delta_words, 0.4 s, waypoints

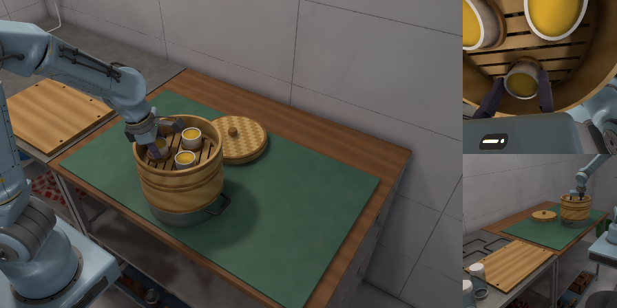R -202 665 729, 22 98 1, 1 1 -100, 58. Camera 865, -2 68 73, 100 3 0

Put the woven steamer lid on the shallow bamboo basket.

R right 10 up 51 away 8 cw 1 tipright 5
